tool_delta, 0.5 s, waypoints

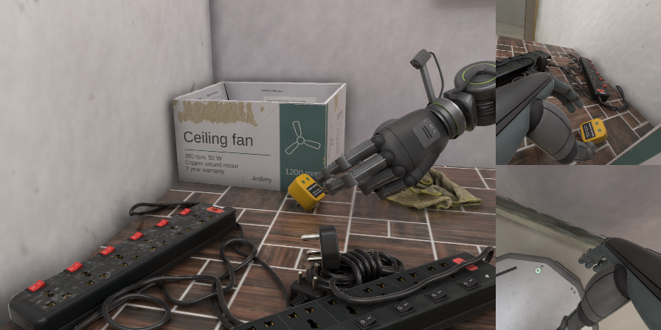R 1046 599 579, -44 78 -45, 21 58 79, 114, tips 18 -13 147, 25 124 148, 5 125 149, -15 125 145, -33 123 122. L 132 232 673, -71 59 37, 47 0 88, 64, tips 18 -15 148, 28 -96 149, 7 -97 149, -12 -48 79, -25 -47 71. Camera 1048, -1 30 95, 100 3 0

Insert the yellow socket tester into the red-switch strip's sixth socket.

R500500500 L498498552493500506487t500496500i500503500m500502500r500500500l500500500
